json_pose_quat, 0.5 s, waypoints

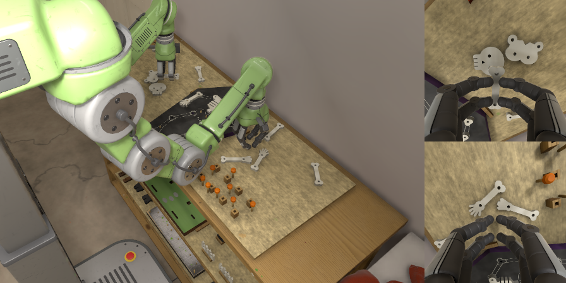R 532 -98 59, 0 -1 -100, -96 27 0, 3, tips 18 -10 147, 18 9 147, -18 10 147, -18 -10 147. L 499 318 64, 0 1 -100, 60 80 0, 7, tips 18 12 130, 18 -11 130, -18 -11 130, -18 12 130. Base. Camera -52 -669 893, 42 55 -72, 80 -60 2
{"right": {"position": [0.532, -0.098, 0.059], "rotation": [0.002, 0.602, -0.798, 0.003], "gripper": 0.003, "thumb": [0.018, -0.010, 0.147], "index": [0.018, 0.009, 0.147], "middle": [-0.018, 0.010, 0.147], "ring": [-0.018, -0.010, 0.147]}, "left": {"position": [0.499, 0.318, 0.064], "rotation": [0.002, -0.315, -0.949, -0.003], "gripper": 0.007, "thumb": [0.018, 0.012, 0.130], "index": [0.018, -0.011, 0.130], "middle": [-0.018, -0.011, 0.130], "ring": [-0.018, 0.012, 0.130]}, "base": [0.000, 0.000, 0.000]}

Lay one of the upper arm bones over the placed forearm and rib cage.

{"right": {"gripper": 0.002, "thumb": [0.018, -0.009, 0.147], "middle": [-0.018, 0.010, 0.146]}, "left": {"position": [0.557, 0.196, 0.071], "rotation": [-0.002, -0.398, -0.917, 0.000], "gripper": 0.003, "thumb": [0.018, 0.012, 0.129], "index": [0.018, -0.008, 0.129], "middle": [-0.018, -0.008, 0.129], "ring": [-0.018, 0.007, 0.128]}}
